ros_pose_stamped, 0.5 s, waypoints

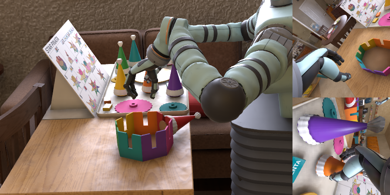R 521 -267 69, 59 -9 -80, 16 99 0, 57, tips 13 6 105, 18 75 106, 4 76 106. L 395 278 223, 0 0 -100, -100 5 0, 36, tips 13 -15 105, 18 -64 105, 3 -64 105. Base. Camera 39 1453 716, 26 -89 -38, -96 -26 -7
right_pose: {position: {x: 0.5212, y: -0.2672, z: 0.0692}, orientation: {x: 0.076, y: 0.946, z: -0.024, w: 0.314}}
right_gripper: {position: 0.0570}
right_thumb: {thumb_x: 0.0129, thumb_y: 0.0059, thumb_z: 0.1050}
right_index: {index_x: 0.0176, index_y: 0.0752, index_z: 0.1060}
right_middle: {middle_x: 0.0037, middle_y: 0.0757, middle_z: 0.1055}
left_pose: {position: {x: 0.3952, y: 0.2777, z: 0.2230}, orientation: {x: -0.688, y: 0.725, z: -0.001, w: 0.000}}
left_gripper: {position: 0.0364}
left_thumb: {thumb_x: 0.0128, thumb_y: -0.0148, thumb_z: 0.1047}
left_index: {index_x: 0.0181, index_y: -0.0639, index_z: 0.1050}
left_middle: {middle_x: 0.0033, middle_y: -0.0638, middle_z: 0.1052}
base: {forward: 0.0000, left: 0.0000, turn_left: 0.000}

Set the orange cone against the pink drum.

right_pose: {position: {x: 0.5305, y: -0.2686, z: 0.0559}, orientation: {x: 0.077, y: 0.946, z: -0.025, w: 0.315}}
right_gripper: {position: 0.0284}
right_thumb: {thumb_x: 0.0135, thumb_y: 0.0160, thumb_z: 0.1041}
right_index: {index_x: 0.0175, index_y: 0.0685, index_z: 0.1049}
right_middle: {middle_x: 0.0037, middle_y: 0.0665, middle_z: 0.1049}
left_pose: {position: {x: 0.3945, y: 0.2779, z: 0.2232}, orientation: {x: -0.688, y: 0.725, z: -0.001, w: 0.000}}
left_thumb: {thumb_x: 0.0126, thumb_y: -0.0142, thumb_z: 0.1046}
left_middle: {middle_x: 0.0036, middle_y: -0.0633, middle_z: 0.1051}
